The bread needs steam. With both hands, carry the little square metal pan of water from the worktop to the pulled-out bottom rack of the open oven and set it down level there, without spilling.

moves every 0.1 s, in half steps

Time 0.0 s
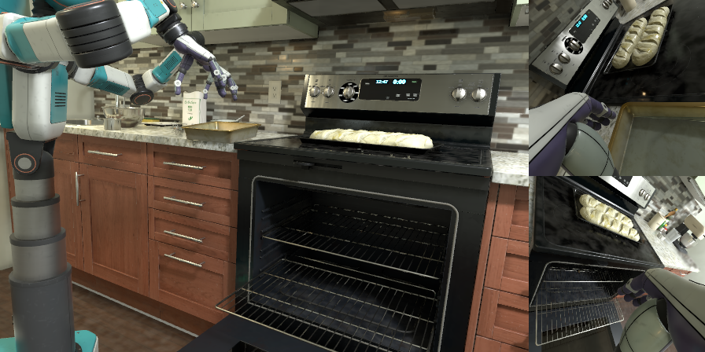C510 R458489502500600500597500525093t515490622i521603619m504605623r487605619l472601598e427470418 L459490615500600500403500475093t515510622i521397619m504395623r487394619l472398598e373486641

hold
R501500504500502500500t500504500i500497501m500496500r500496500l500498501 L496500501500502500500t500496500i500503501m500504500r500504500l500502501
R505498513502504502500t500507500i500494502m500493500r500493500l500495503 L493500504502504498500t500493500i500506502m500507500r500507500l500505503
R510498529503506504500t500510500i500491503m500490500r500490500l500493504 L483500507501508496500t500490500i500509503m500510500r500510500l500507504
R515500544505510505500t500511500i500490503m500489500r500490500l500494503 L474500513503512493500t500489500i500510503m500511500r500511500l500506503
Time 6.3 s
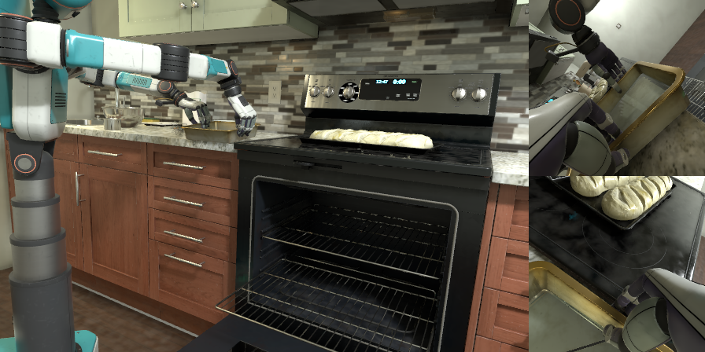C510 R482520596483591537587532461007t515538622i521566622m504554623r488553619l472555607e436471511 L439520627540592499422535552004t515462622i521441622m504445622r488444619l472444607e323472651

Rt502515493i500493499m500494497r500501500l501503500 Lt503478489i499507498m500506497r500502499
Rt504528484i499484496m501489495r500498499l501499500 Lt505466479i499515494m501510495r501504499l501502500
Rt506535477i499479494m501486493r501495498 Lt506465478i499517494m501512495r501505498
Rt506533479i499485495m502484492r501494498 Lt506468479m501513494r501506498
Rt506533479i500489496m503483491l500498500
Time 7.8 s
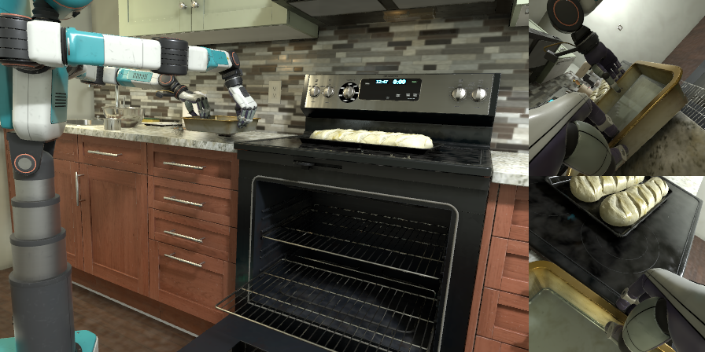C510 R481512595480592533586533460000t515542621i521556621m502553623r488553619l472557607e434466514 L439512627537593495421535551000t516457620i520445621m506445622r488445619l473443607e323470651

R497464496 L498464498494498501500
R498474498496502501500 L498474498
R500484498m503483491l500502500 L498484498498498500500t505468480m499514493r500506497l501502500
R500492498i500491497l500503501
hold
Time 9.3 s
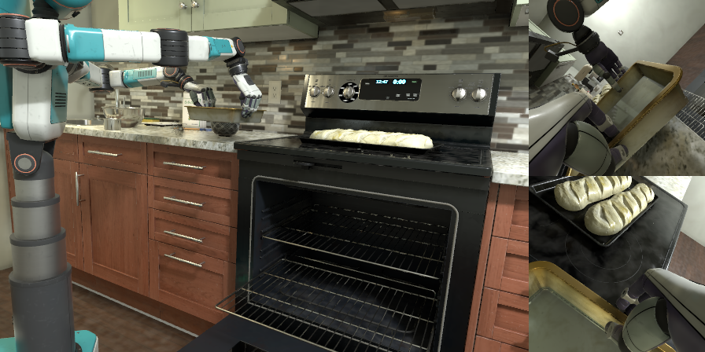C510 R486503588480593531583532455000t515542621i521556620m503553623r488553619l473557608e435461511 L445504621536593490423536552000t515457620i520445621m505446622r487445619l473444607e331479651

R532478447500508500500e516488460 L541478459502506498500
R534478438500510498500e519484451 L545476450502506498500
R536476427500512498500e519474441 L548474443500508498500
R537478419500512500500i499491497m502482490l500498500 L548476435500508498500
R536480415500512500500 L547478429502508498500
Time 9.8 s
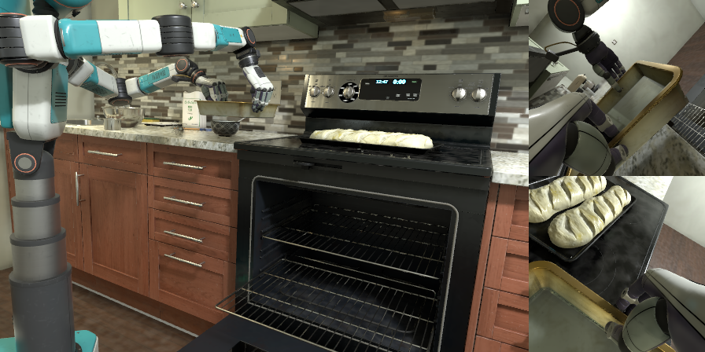C510 R496498570484593533580532449000t515542621i521556621m504553623r488553619l473557608e441456496 L459498607535593488428536559000t515457620i520445621m505445622r487445619l473444607e352489648

R531484410500510500500 L544484424502508498500
R529486409500510498500 L541484422500508498500t505469481m500514492l501501500
R525490409500510498500e509494425 L535488420500506498500
R522494408500510500500e505494424 L531492418502506498500
R518496407500510500500 L528494417500506498500m503510494
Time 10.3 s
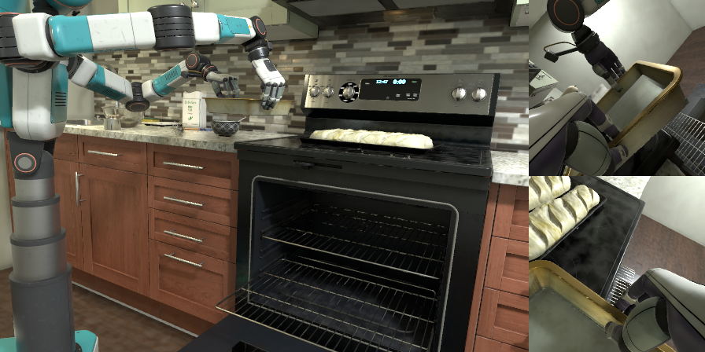C510 R505495545487593535575532442000t515541621i521556621m504553623r488553619l472557607e445455475 L470496585535593486433535566000t515457621i519445621m501446622r487445619l473443607e372493640

R516498405500508500500t504533480l501498500 L526498415500506498500
R514500405500508500500 L521500414500504498500
R510502406500508500500 L517502413500504498500m502513493l500501500
R505506405498508500500e487504427 L513504412500504498500e544504465
R505510405498506500500e483500428 L511508412500504498500m500515492l499501500
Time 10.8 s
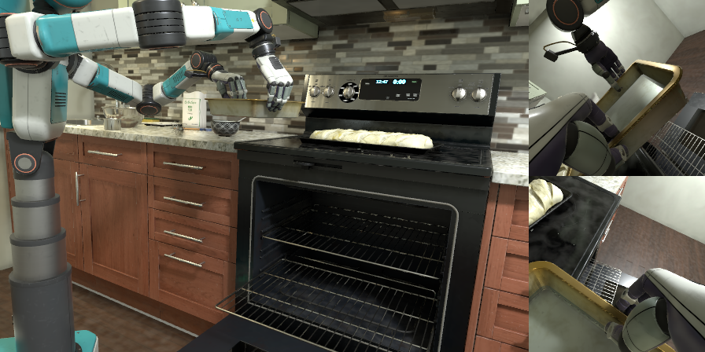C510 R508497518489593536571532438000t515541621i521556621m504553623r488553619l473556607e443458453 L477497560534593484437535570000t515457621i520445621m508445622r487445619l473443607e387496629

R504512407500506500500e482512430 L509510413t504470481m497517490
R504518407500506500500e480526433 L509516413498502498500
R506528409498506500500e477524437 L509526414498504498500m501513493l501502500
R507534415 L511534420
R509544423 L509544425t505470482m500514492
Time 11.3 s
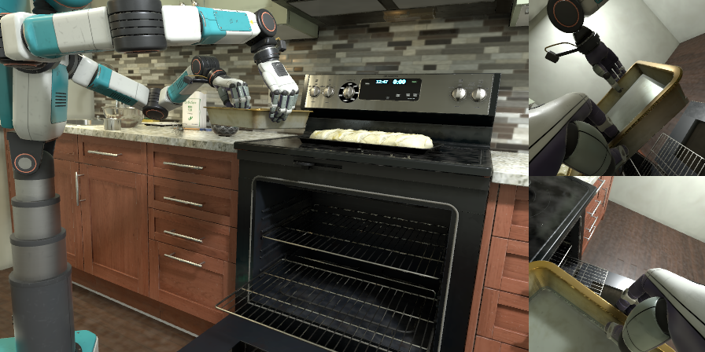C510 R511504493490593536569532435000t515541621i521556621m504553623r488552619l473556607e438463435 L480504536534592482440536572000t515458621i520445621m509446622r487445619l473444607e397500616

R512558430 L511558431i500513495m497518490
R515568442 L513568442m499516491
R515576454 L513576453500496498500m503509496
R516582468500500498500i499492497m502482489e495530493 L511582465500494498500m502510495r502506498l500502500
R518586480500496498500e501532504 L509588476m502511494
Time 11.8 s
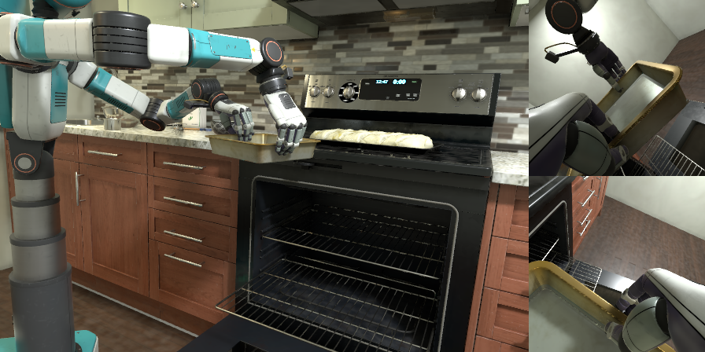C510 R514522479490593536569532435000t515541621i521556621m504553623r488552619l473556607e434472428 L484522522534593483439535571000t515458621i519445621m503446622r487445619l473444607e400510604

R518588490498496498500e505534513 L509590486500494498500
R518588498498498498500e509536523 L509590494498492498500m501513493l500501500
R518588507500496500500e510538531 L508590500498492500500
R519588513500496500500e512542540 L507588505500492500500
R518584517500496498500t504532480m502481488e511540543 L508584511500492498500m504509495
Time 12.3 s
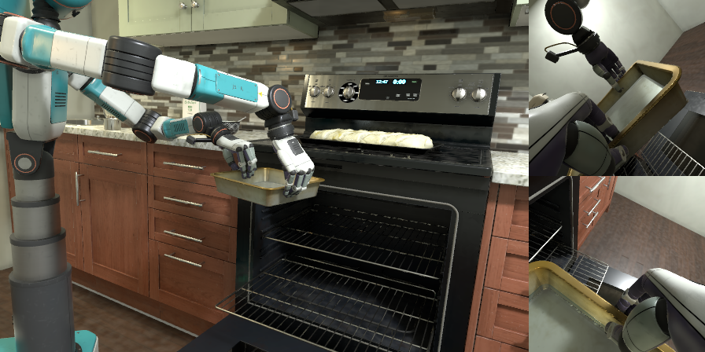C510 R520550478487593535573533440000t515541621i520556621m503553623r488552619l473556607e436483436 L487550519534593485435535568000t515458621i519445621m501446622r488445619l472444607e395520598

R516576519500496498500e511536545 L507578513500492498500
R514568518500498498500e509534547 L505570513500492498500m503511494
R512560518500498498500e509532547 L505560513m501513493
R510550518500498498500m501482489 L502548512500494498500
R507542517498498498500 L500542512500494500500
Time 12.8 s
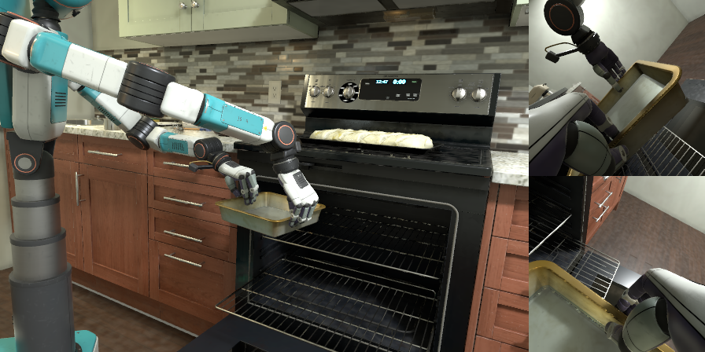C510 R524568483486593535576533444000t515541621i520556620m505553623r488552619l473556607e439492449 L489568522536592486433536565000t515458621i519445621m502446622r488445619l472443607e391526594

R507532513 L502532510m503510495
R506524509500500498500 L502524508500496498500
R503516505 L501516504m503511494
R503508504 L500508502t504471483m503512494r500507497
L500502502500498500500
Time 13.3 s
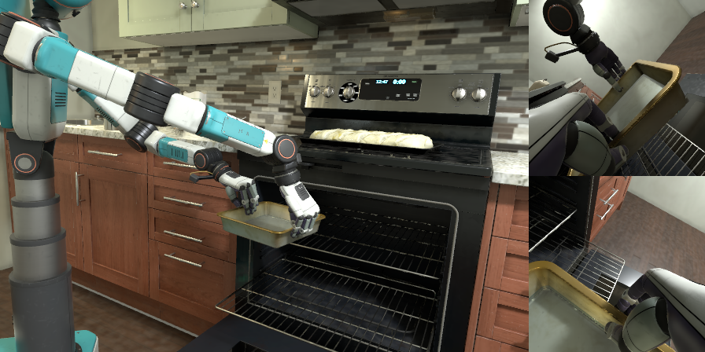C510 R526576486486593534577532445000t515541621i520556620m504553623r488552619l473556607e439496457 L490577524536592487431536563000t515458621i519445621m502446622r488445619l472443607e390528592

L498498500
Lm501514492
hold
hold
Lm502513493
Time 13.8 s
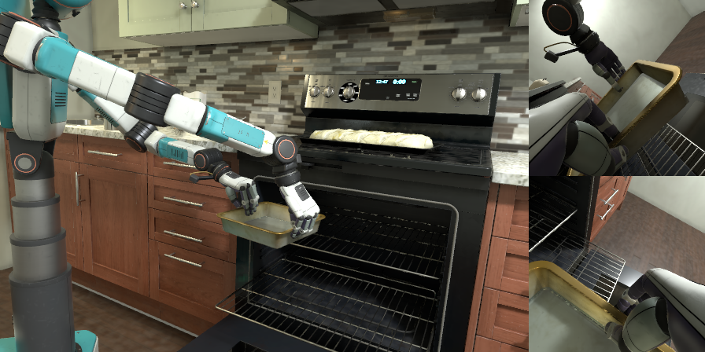C510 R526576486486593534577532445000t515541621i520556620m504553623r488552619l473556607e439496457 L490577524536593487431535563000t515458621i519445621m503446622r487445619l472444607e390528592

hold
L498494500
hold
Lm500514492
hold
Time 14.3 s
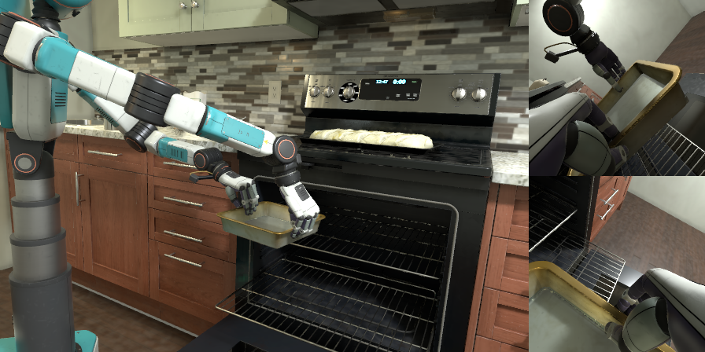C510 R526576486486593534577532445000t515541621i520556620m504553623r488552619l473556607e439496457 L490577524536593487431535563000t515458621i519445621m505446622r487445619l472444607e390528592

hold
R500500500 L498500500
R500508500e498516500 L498506500e498512500
R500518500t504532481i501493497m501481488l499499500e497534495 L498516500t503471483m499515491e498526500
R500530498e498544490 L500526500498498500500e496540499
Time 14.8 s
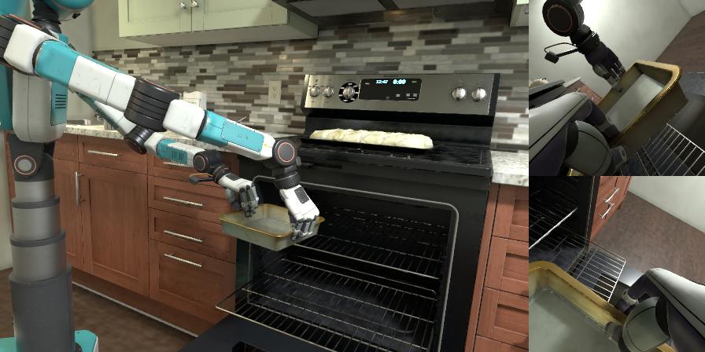C510 R526579486486593534577532445000t515541621i520556620m504553623r488552619l473556607e439500457 L490579524536593487431535563000t515458621i519445621m506446622r487445619l472444607e390530592

R500534500e500550490 L500534500e496548499
R500542500e499556494 L498542500e498550498
R500548500500502500500t503532481i499494498m501482489e500558498 L498546500e498550498
R500546500e501554496 L498542500e498552498
R500540500e502552489 L498538500t503471484m499516491e496552499
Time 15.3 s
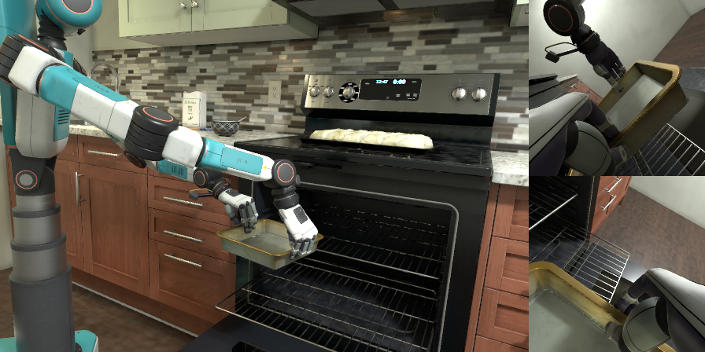C510 R525592486485593534577532445000t515541621i521556620m504553623r488552619l472556607e439515455 L489592524535593487430535562000t515458621i519445621m507446622r487445619l472444607e390544592

R500534500m502481488l500499500e502550487 L498536500e498550500
R500536498e500550490 L498536500e498550500
R500536498e502548489 L500534502m501512493l501502500e498548500
R500534498e502548489 L498534500e498548500
R500536500e502548491 L498536500m502511494e498548500
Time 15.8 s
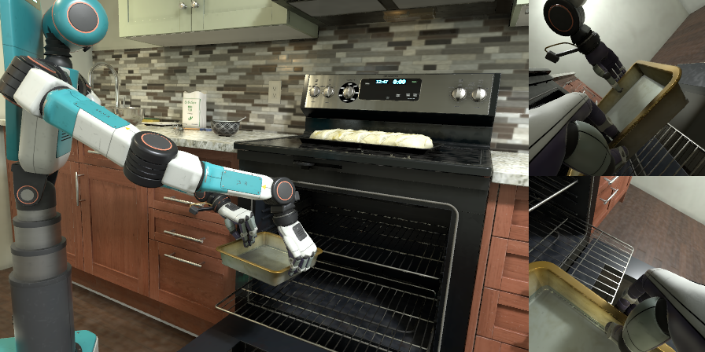C510 R526603486485593534577532445000t515541621i520556620m504553623r488552619l472556607e439529452 L489603524535593487430535563000t514458621i519445621m501446622r487446619l472444607e390557592

R498536500e502548491 L498536502m504509495e498550500
R500534498e502548489 L498532502e498550500
R500532498500502500500e502548489 L498530500m503511494e498550500
R500536498e502550491 L498536500m501514492e498550498
R500536500e502550491 L498536500e498550500
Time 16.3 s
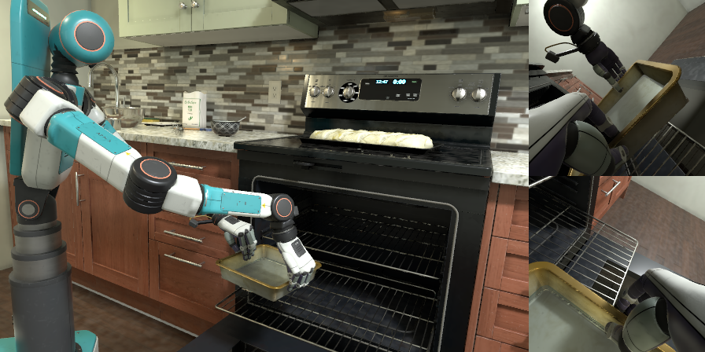C510 R525613486485593534577532445000t515541621i520556620m504553623r488552619l472556607e439543449 L489613524535593487430535563000t515458621i519445621m504446622r487445619l472444607e390570593

R500536500e502550491 L498534500e498550500
R500536500l501498500e500552492 L500534500e498550498
R500536498e500552492 L498534500e498550498
R500534498e500550492 L498532500e498550500
R500532500e500550492 L500532502e498550500
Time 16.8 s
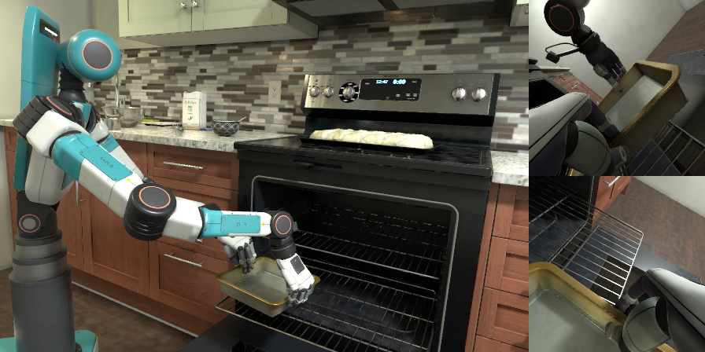C510 R525625486485593534577532445000t515541621i520556620m504553623r488552619l473556607e439557447 L489625524535593487430535562000t515458621i519445621m504446622r487445619l472444607e390583594

R500534500e501554494 L500534502e498550500
R500534500e501554494 L498534500e498550500
R500532500e501554494 L498532500e498552498
R502526500e499554494 L500526500e498552498
R502518500500502498500e499552494 L500518500e500546500
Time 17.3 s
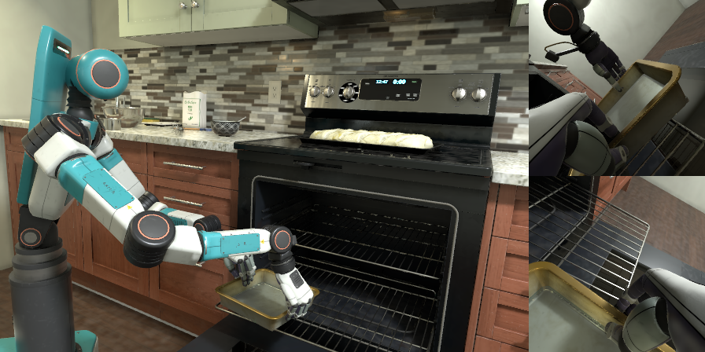C510 R526635486485593534577532445000t515541621i520556620m504553623r488552619l473556607e440573445 L490635524535593487430535562000t515458621i519445621m504446622r487445619l472444607e390597594

R502508500e498538498 L500508500e500530498
R500500500e496518503 L498498500e497512496
Re497506505 L498494500e495502497
R500498500 Le497500496
Rt503531482i500495499m502480488
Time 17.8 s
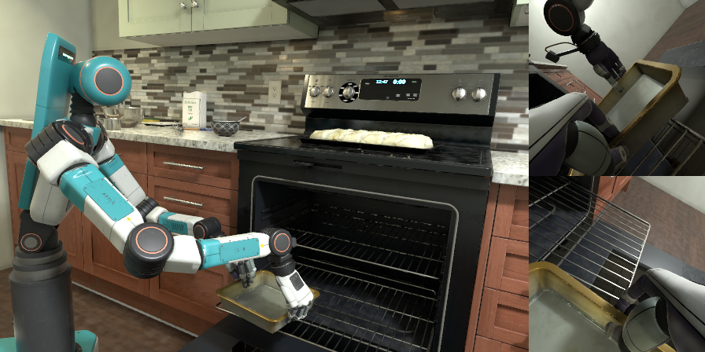C510 R526636486486593534577532445000t515541621i520556620m504553623r488552619l473556607e439578446 L490636524535593487430535562000t515458621i519445621m504446622r487445619l472444607e390600594

hold
L498498500500498498500
R500498502i500493498l500498500 L498498502
R503498505500500498500 L501498506
R509498513 L504498509500496498500
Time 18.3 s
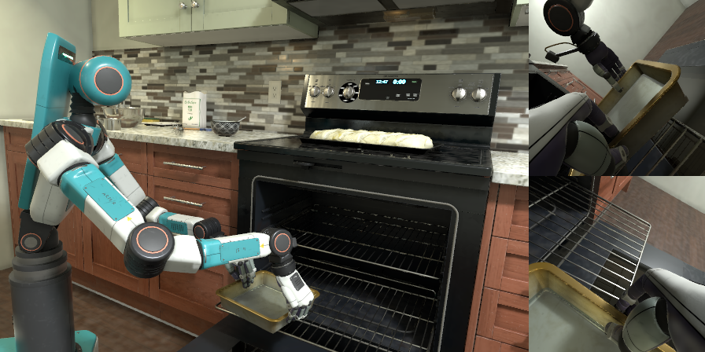C510 R526636486486593534578532445000t515541621i521557621m504552623r488552619l473555607e439578446 L490636525536592487430536562000t515458621i519445621m504446622r487445619l472444607e390600594

R512498518500498498500 L505500513500494498500
R515498524500496498500 L507500517500494498500
R518500529500496498500 L510500520499492496500
R524500536500494498500i500493497l499500500 L511500526499490496500
R524500540500492498500 L512500528500490498500
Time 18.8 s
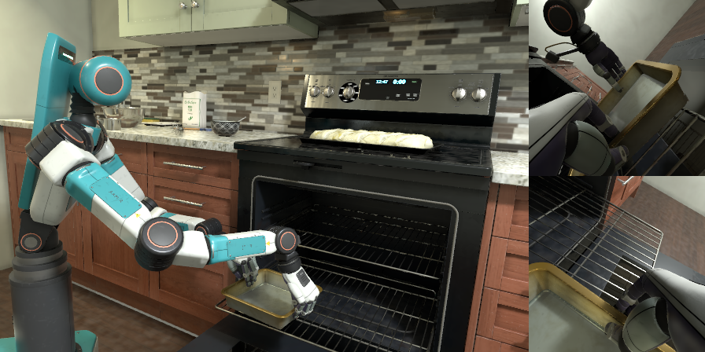C510 R531636494485593533581531450000t515541621i521556621m504552623r488552619l473555607e443576454 L493637530538592489427537558000t515458621i519445621m504446622r487445619l472444607e389601594

R525500542500494498500 L514500530500490500500r501508497l499501500
R524502540500494498500i499495498m502480487l500499500 L514500530500490500500
R524500536500494498500 L514498528500492498500
R520498531500496500500 L511498524500492498500
R515498525500498500500 L508498519
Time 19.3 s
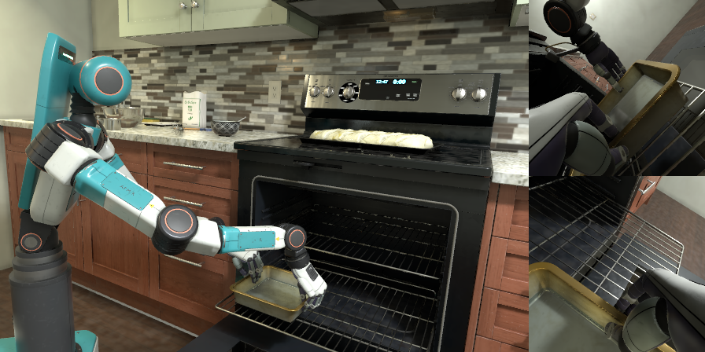C510 R538637504483593532584531456000t515541621i520556620m504552623r488552619l472556607e449572468 L497638538539592492423537552000t515458621i519445621m504446622r487446619l472444607e389601595

R512500520500498498500 L505500515500494498500
R509498515 L504498511r501508496l501500500
R505496507 L501498506
R503496504
Ll500502500
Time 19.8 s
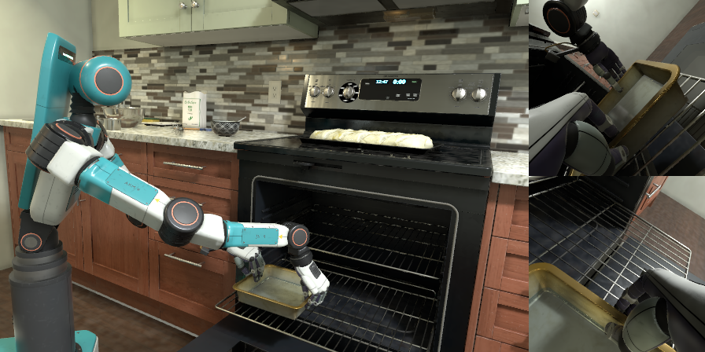C510 R540638508482593532585530458000t515541621i520556620m504552623r488552619l472556607e451570473 L498639540539592493422537551000t515458621i519445621m504446622r487446619l472444607e389601596

Rl501499500
L498494500500498500500
hold
L500496500l501500500
hold
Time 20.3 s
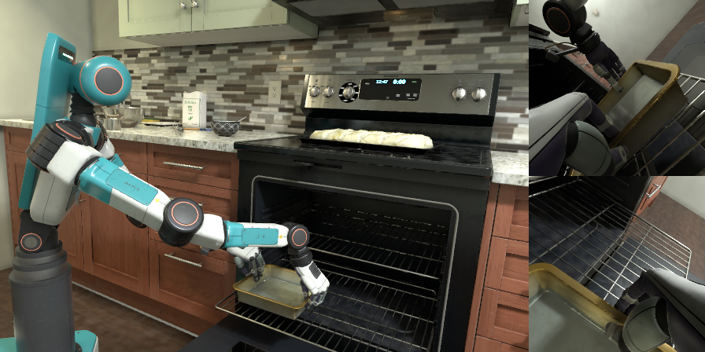C510 R540638508483593532585530458000t515541621i520556620m504552623r488552619l473556607e451570473 L498638540539592493422537551000t515458621i519445621m504446622r487446619l472444607e389601596

hold
R500500500 L498498500i501513495l500502500
R500504500 L498504500
R500506500 L498506500
R500506498 L498504500i499510496l500501500
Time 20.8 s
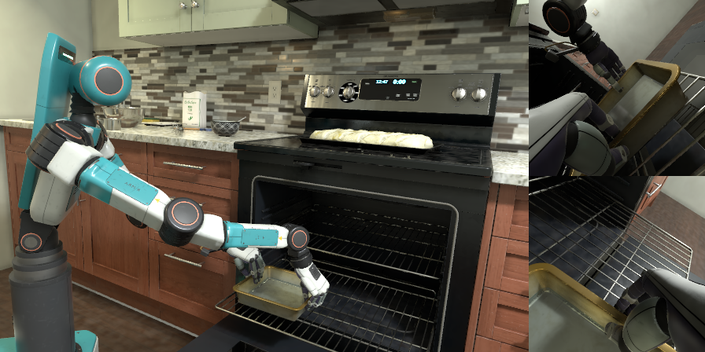C510 R540639508482593532585530458000t515541621i520556620m504552623r488552619l473556607e451570474 L498640540539592493422537551000t515458621i522446621m505446622r487446619l472444607e389601595

R500504500 L498504500
R500504500 L498504500
R500502500 L498504500
R500504500 L498504500
R500506500 L498506500
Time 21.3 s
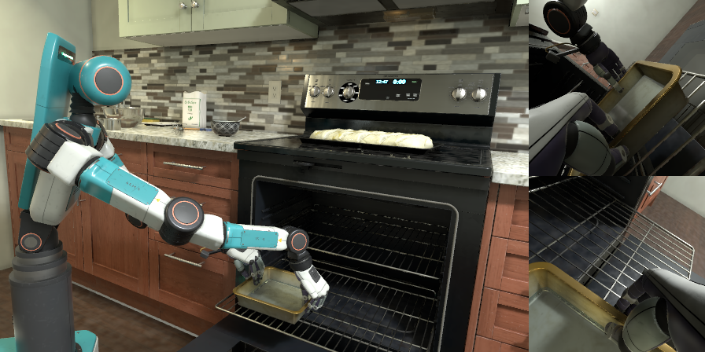C510 R540641508483593532585530458000t515541621i520556620m504552623r488552619l473556607e451570476 L498641540539592493422537551000t515458621i521445621m505446622r487446619l472444607e389601595

R500506500 L498508500
R500498500 L500496500
Ri500496499l501498500
hold
Ll501501500
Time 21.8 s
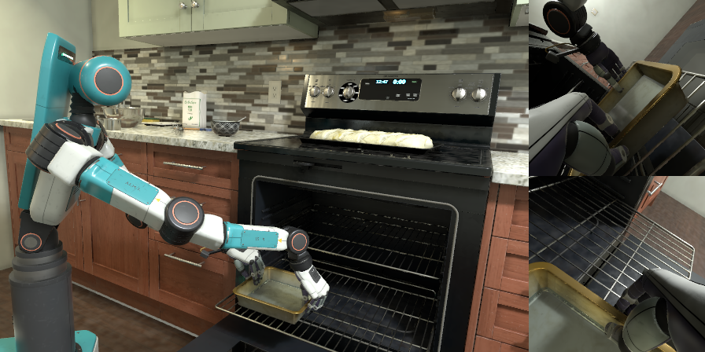C510 R540641508483593532585530458000t515541621i521556620m504552623r488552619l473556607e451570476 L498641540539592493422537551000t515458621i521445621m505446622r487446619l472444607e389601595

hold
hold
R500500500500500500500t502522489i500497499m501487492r500498499l500499500 L498500500500500500500t501481491i500507498m500509496r501506498
Rt500505498i500499500m500497499r500499500 Lt500495498i500502499m500502499r500501499l500501500
Rt500499500i500501500m500501500r500501500l500501500 Lt500501500i500499500m500499500r500499500l500499500
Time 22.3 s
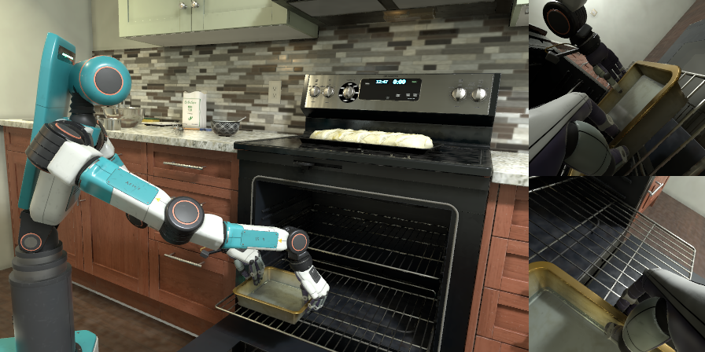C510 R540641508482593532586530459000t515540621i521557621m504553623r488552619l473556607e451570476 L498641540539592493422536552000t515458621i521444621m504445622r487445619l472444607e389601595

hold
R498500500t500500499i500501500m500501500r500502500l500502500 Lt500501500i500499500m500499500r500499500l500498500
R498498500500500500500t500500499i500501500l500502500 Li500498500r500499500
Rt500497499i500504500m500504499r500504500l500504500 Lt500504500i500496500m500497500r500496500l500496500
Rt500490500i500511501m500511499r500510500l501507500 Lt500510500i500489500m500491500r499489500l499488500
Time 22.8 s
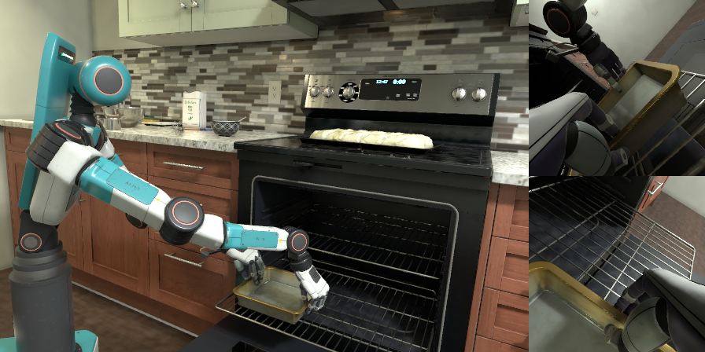C510 R540641508482593532586531458005t515538621i521559621m504555623r488555619l473559608e451570475 L498641540539592493422536551004t515461621i521442622m504443623r487442619l472441608e389601595

Rt500487501i500517502m500513499l499511500 Lt500513500i500486500m500487499r501491500l500490500
Rt500487501i500518502m500514500r500512500l499513500 Lt500514500i500483500m500487500r501490500l500490500
Rt500489501i500517501m500513501r500513501l499512500 Lt500513500i500484500m500488500r501489500l501490499
Rt500489500i500514500m500512501r500515501l500511499 L500498500t500512501i500485501m500489501r500488500l500487498
Rt500489500i500513499m500511500r500513500l500510498 Lt500512500i500487500m500489500r500487500
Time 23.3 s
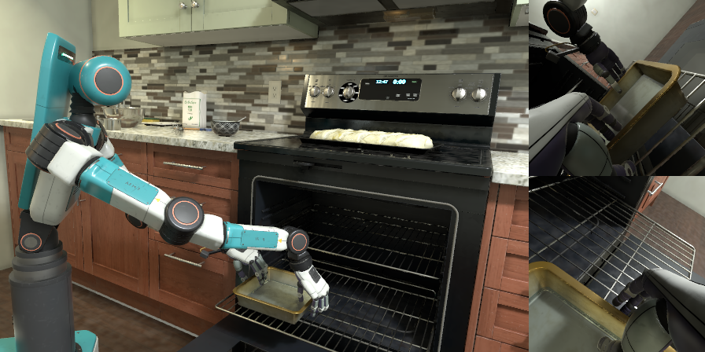C510 R540641508482593532586531458045t515520622i521584623m504576623r488574620l473576607e451570475 L498641540539592493422537551044t515480622i521418623m504424623r487425619l473423607e389601595

Rt500490500i500510499m500509500r500512500l500509498 Lt500510500i500491499m500491500r500489500l500491498
Ri500505499m500506500l500507498 Ll500494498
Li500499500
R500496500i500499500 L500496500i500501500m500499500
R502490498i500498501 L498490500i500502500
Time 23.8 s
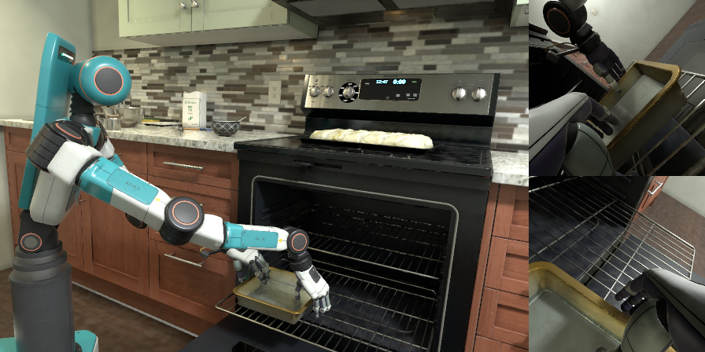C510 R540641508482593532586531458064t515510622i521593622m504585623r488586620l473586605e451570475 L498641540539592493422537551062t515490622i521410623m504415623r487414619l473414605e389601595

R504480497i500497501 L496480503i500503500
R505466495 L491466504i500503500
R506450491i500497501 L486450501i500503500
R507434482 L483436497
R504426477i500497500 L478428494
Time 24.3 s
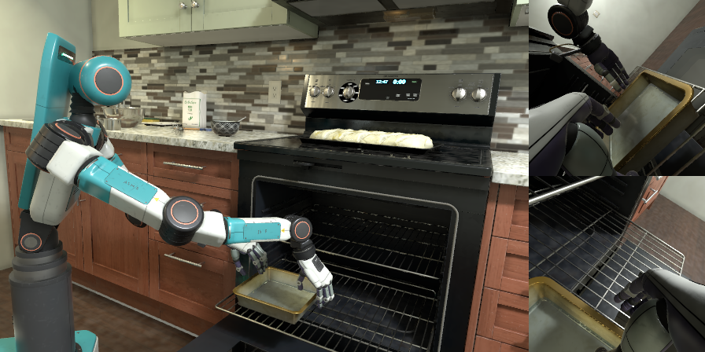C510 R541630506483593532586530458062t515510622i521589623m504585623r488586620l473586605e451568470 L495630541539592493422537551060t515490622i521414623m504415623r487414619l473414605e388601598

R498426472i500497500 L475426487
R494432471i500497500 L476432480
R492444471 L479444478
R491458475 L482458481
R493472483 L487472486
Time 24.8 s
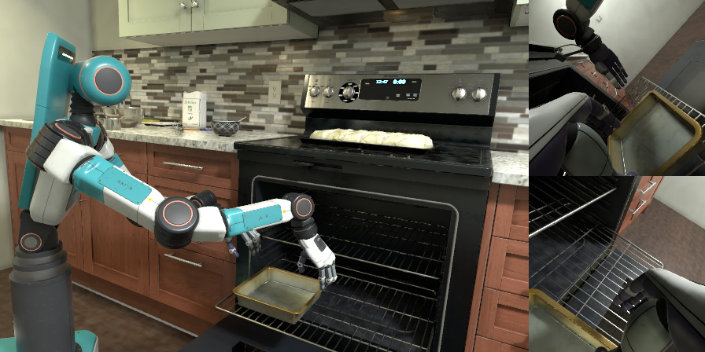C510 R540613498483593532586530458060t515510622i521585623m504585623r488586620l473586605e451566459 L489613536539592493422537551060t515490622i521415623m504415623r487414619l473414605e388601598

R496484489 L492484491
R497492496 L497492495
hold
R500498500
hold
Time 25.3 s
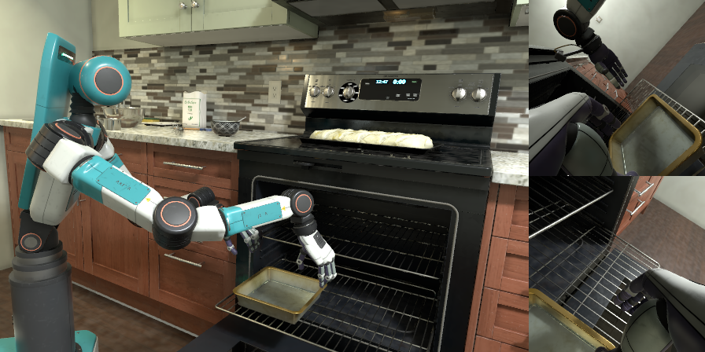C510 R539611497482593532586531458060t515510622i521585623m504585623r488586620l473586605e451566458 L488611535539592493422537551060t515490622i521415623m504415623r487414619l473414605e388601597

hold
hold
hold
hold
hold
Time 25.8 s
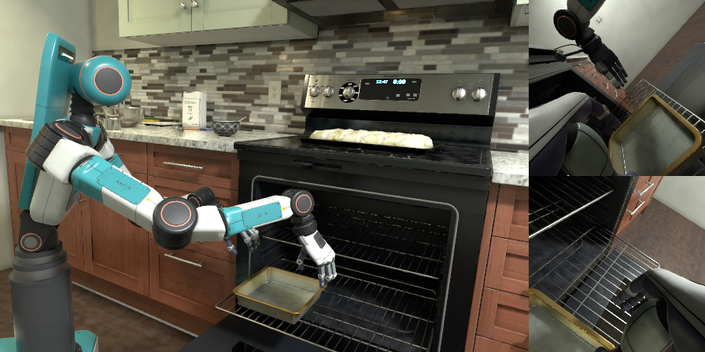C510 R539611497482593532586531458060t515510622i521585623m504585623r488586620l473586605e451566458 L488611535539592493422537551060t515490622i521415623m504415623r487414619l473414605e388601597

hold
hold
hold
hold
hold
